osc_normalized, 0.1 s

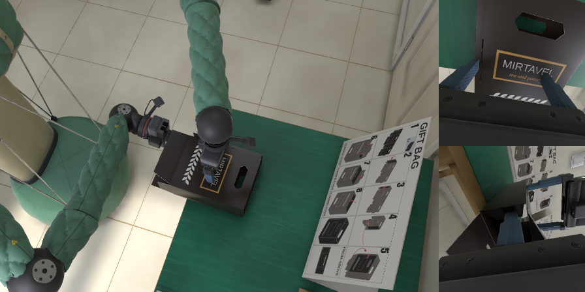R 683 -17 849, 99 -7 -14, 14 -1 99, 0. L 783 -62 889, 0 -2 -100, -7 -100 2, 110. Base. Camera 946 -469 1969, -15 38 -91, 96 27 -4

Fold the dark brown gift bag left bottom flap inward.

[-0.119, -0.015, -0.001, 0.000, 0.000, 0.000, 0.99, 0.000, 0.000, 0.000, 0.000, 0.000, 0.000, -1.00, 0.000, 0.000, 0.000]
